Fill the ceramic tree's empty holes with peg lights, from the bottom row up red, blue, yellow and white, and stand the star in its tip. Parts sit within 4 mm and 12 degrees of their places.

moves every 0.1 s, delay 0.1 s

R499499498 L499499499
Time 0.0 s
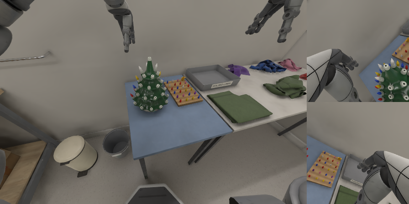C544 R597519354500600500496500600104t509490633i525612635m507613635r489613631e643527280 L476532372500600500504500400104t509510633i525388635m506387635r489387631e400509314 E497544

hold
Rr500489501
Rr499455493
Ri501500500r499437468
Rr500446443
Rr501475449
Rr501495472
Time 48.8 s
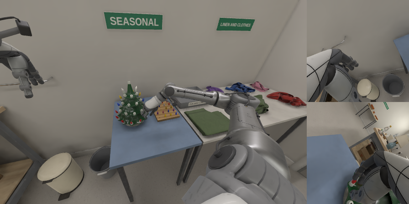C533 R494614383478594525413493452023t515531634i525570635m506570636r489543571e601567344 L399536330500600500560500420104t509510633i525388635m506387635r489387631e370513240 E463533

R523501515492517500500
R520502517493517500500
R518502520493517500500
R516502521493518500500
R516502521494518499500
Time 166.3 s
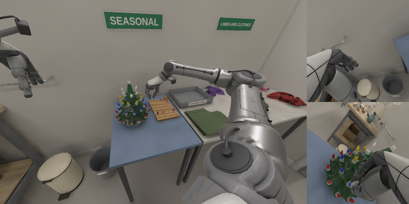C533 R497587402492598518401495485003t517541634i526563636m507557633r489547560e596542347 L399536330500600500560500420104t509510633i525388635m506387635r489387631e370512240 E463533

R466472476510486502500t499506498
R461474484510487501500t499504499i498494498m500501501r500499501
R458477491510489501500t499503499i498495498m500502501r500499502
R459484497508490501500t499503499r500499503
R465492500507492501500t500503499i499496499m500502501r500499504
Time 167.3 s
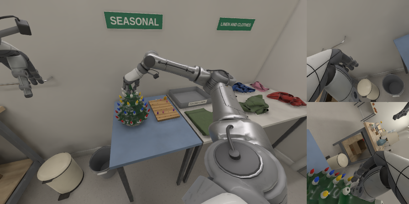C533 R466573394480590538412500453006t517539635i526563636m507560635r489545566e576546358 L399536330500600500560500420104t509510633i525388635m506387635r489387631e370512239 E463533

Rt500503499i499497499r500499501
Rt500503499r500499502
R500499499t500502499m500501500
R499501500i500497499r500500502
R498504501500501499500t500503499
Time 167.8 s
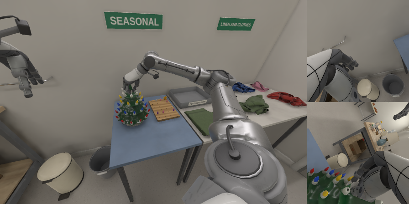C533 R466573394480590538412500453007t517539635i526563636m507560635r489544568e577546358 L399536330500600500560500420104t509510633i525388635m506387635r489387631e370512240 E463533

R498506502t500508498i499495498m500498499r500501500
R498506501t501512497i499494498m500496498r500500497e495501502
R499505501t501514496i498492498m500495498
R500503501t501512496i498491497r500500497
R500502499t500508497i498492497m500499499r500501497
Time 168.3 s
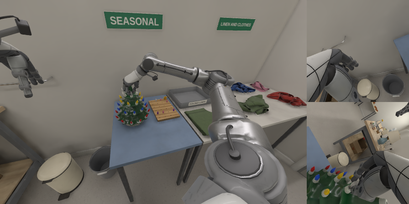C533 R466576396481590538411501454003t517541634i526564636m507557633r489544566e576547359 L399536330500600500560500420104t509510633i525388635m506387635r489387631e370512239 E463533

Rt499505498i499493497m500501500
Rt499503499i499494498m500503501r500501497
Rt499505499i498493498
Rt500509497i498491497m500499500
R500500499t500511497r500501499
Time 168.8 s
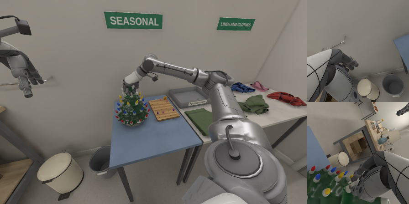C533 R466577396481590538411501454005t517540634i526563636m507559634r489545562e576547359 L399536330500600500560500420104t509510633i525388635m506387635r489387631e370512240 E463533

R499501500t500510497i499493497
R499501500t500508498i498493498m499500500r500501499
Rt499505498i498494498m500501500
Rt499504499m500502501
Rt499503499i499495498r500499502
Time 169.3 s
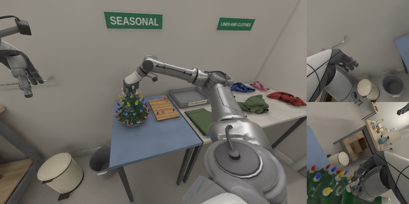C533 R465578396481590538411501454003t517541634i526563636m506557633r489547561e575547359 L399536330500600500560500420104t509510633i525388635m506387635r489387631e370512239 E463533

Rt499505499i499494498
R500500499t500506498
Rt500505499i499496499
R499501499t500501500i500499500r500500499
R499501499t500499500i499500500
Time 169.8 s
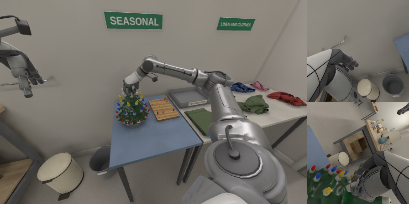C533 R465578397481590538411501454005t517540634i526563636m506558634r489546563e575548359 L399536330500600500560500420104t509510633i525388635m506387635r489387631e370512240 E463533

Rt500499500i500501500m500501500
Rt500499500m500502500
Rt500499500i500501500m500502500
R500498498t500497500i500503500m500504500
R501493496t499494499i500506499m500508500r500499503
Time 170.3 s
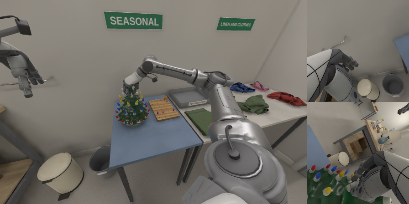C533 R465579397481590538411501454009t516538635i526565636m506560634r489546562e575548359 L399536330500600500560500420104t509510633i525388635m506387635r489387631e370512240 E463533

R503486493t499494500m500508501r500499506
R507477489499501500500m500506501r500499506
R513472486498503500500t500498500m500503501r500499506
R525486492495508501500
R536504501492513501500
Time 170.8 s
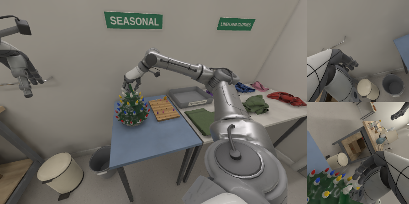C533 R472569393483592536409499459022t515531634i526570635m506569635r489544570e582543356 L399536330500600500560500420104t509510633i525388635m506387635r489387631e371512240 E463533

R539514508491515501500m500501500r500500501
R536517510491515502500
R532517512491516502500i499500500
R527517515491516501500e514495490
R522517518492516500500
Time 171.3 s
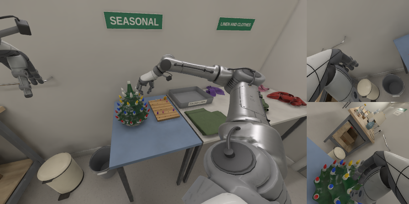C533 R489578398488596525401491486023t515531634i526570635m507570635r489544571e594541348 L399536330500600500560500420104t509510633i525388635m506387635r489387631e370512240 E463533

R518516521493517500500
R514518523493517501500
R511518525494517501500
R509518526495517500500
R507517527495517499500
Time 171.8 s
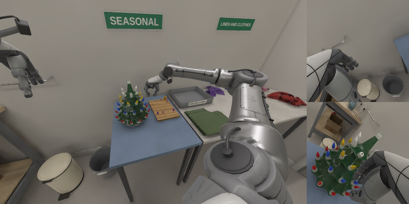C533 R498588411493599514402490519023t515531634i525570635m507570635r489544571e597542347 L399536330500600500560500420104t509510633i525388635m506387635r489387631e370512239 E463533

R506517528495518499500
R505518529496518500500
R505518530497518500500
R506518532498518499500
R506517533498518499500
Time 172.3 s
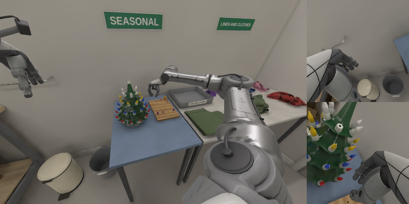C533 R503600429497600505416495554023t515531634i525570635m506570635r489544571e589550352 L399536330500600500560500420104t509510633i525388635m506387635r489387631e370512239 E463533

R505518534498518499500
R504518535499518499500
R504518535499518499500
R505518536500518499500
R505517538500518499500
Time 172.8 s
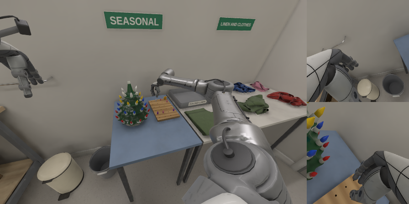C533 R506610447499600500437499578023t515531634i525570635m506570635r489544571e580556357 L399536330500600500560500420104t509510633i525388635m506387635r489387631e370512239 E463533

R504517538500518499500
R504519538501518499500
R503520535501517499500
R502522529501514499500
R501518517502509499500
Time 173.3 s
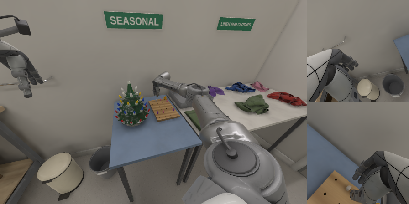C533 R509622468499600498466501594023t515531634i525570635m506570635r489544571e557565363 L399536330500600500560500420104t509510633i525388635m506387635r489387631e370512239 E463533

R500513506502504499500
hold
R500500497
hold
hold
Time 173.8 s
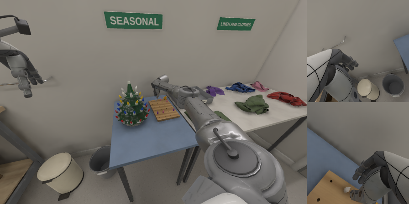C533 R509627472500600500471500596023t515531634i525570635m506570635r489544571e547569364 L399536330500600500560500420104t509510633i525388635m506387635r489387631e370512239 E463533

hold
hold
hold
R500498496
hold
hold
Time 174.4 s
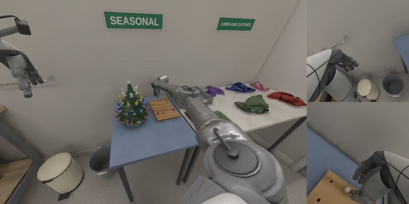C533 R509627471500600500471500596023t515531634i525570635m506570635r489544571e547569364 L399536330500600500560500420104t509510633i525388635m506387635r489387631e370512239 E463533

hold
R500504496
R500510496t500502500m500498500
R500515497t501505500i500496500m500495500
R500517498
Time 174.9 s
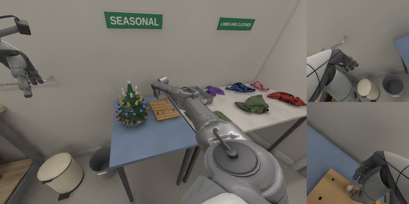C533 R509631471500600500471500596022t516532634i525570635m506569635r489544571e547570364 L399536330500600500560500420104t509510633i525388635m506387635r489387631e370512239 E463533

R499515497t501504500i500496500m500495500
R499511496t501504500i500496500m500495500
R501505496t501504500i500496500m500495500
Ri500496500
Ri500499500
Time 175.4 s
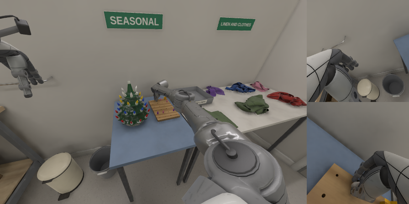C533 R509638471500600500471500596008t517539634i525564635m506561635r489544571e543574363 L399536330500600500560500420104t509510633i525388635m506387635r489387631e370512239 E463533

R500498497t500507497i500497498m500497498r500500498
Rt501509497r500500497
Rt500506498i499497499r500500497
R500491496t500506498i499496499r500500497
R500483496t500507498i499495499m500498499r500500497e506491501
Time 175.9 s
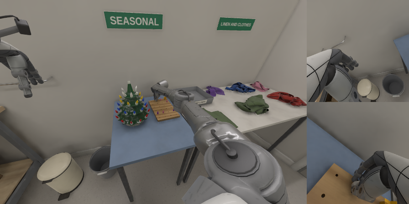C533 R509637471500600500471500596005t517541633i526564635m507559634r489544568e542574363 L399536330500600500560500420104t509510633i525388635m506387635r489387631e370512239 E463533

R500470495t500508497i499494498r500500497e514484502
R499459491500501501500t500508497m500497499r500500497e521482502
R497456480500503502500t500510497i499493498r500501497e536482498
R495458469501504502500t500511496i498492497m500496498r500501497e544480496
R493463461501504503500t501513495i498491497m500496498
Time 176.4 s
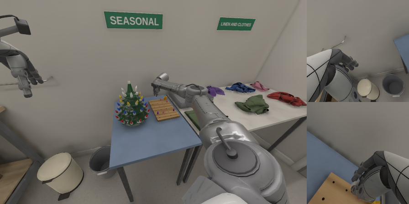C533 R508619466499600501474499597003t517542633i526564635m507558634r489544563e557566363 L399536330500600500560500420104t509510633i525388635m506387635r489387631e370512239 E463533

R492468456500505504500t500513496r500501498
R490469455500505505500t500513496
R489469456500505506500t500512496i498490497r500501499
R488469457500506507500t500513495r500501499
R488469458500506508500t500513495i498489496
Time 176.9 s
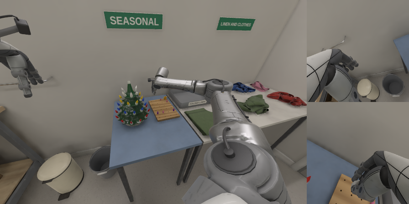C533 R502602443491599504484494598002t517542633i525564635m507557633r489546561e579556358 L399536330500600500560500420104t509510633i525388635m506387635r489387631e370512239 E463533

R486468458501505509500t500513495
R485467459501505510500t500513495m500497499
R484467460500506510500t500513495e508486495
R482466462501506511500t500513495
R479467463501505512500t500513495
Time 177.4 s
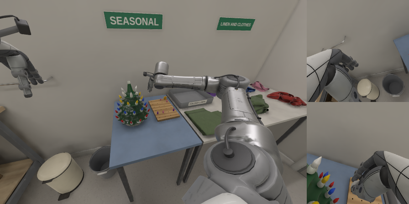C533 R494584422474596510497489599002t517542633i526564635m507557633r489546560e589549353 L399536330500600500560500420104t509510633i525388635m506387635r489387631e370512239 E463533

R477469464501505512500t500513495
R475474469501505511500t500513495
R474483474500504509500t500513495
R479495484500502506500t500513495
R487505493t500513495
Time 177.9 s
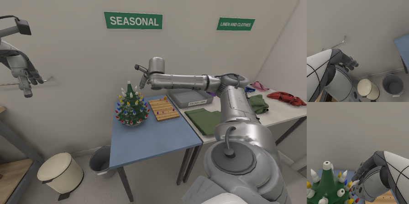C533 R480571406457589515508487599002t517542633i526564635m507557633r489546560e587547354 L399536330500600500560500420104t509510633i525388635m506387635r489387631e370512240 E463533

R494505497t500511497i498490497m500499500
Rt499508498i499491498m500500501
R500499498500500501500t499508497i499491497
Rt499508497
Rt499506498i498494498m500501500
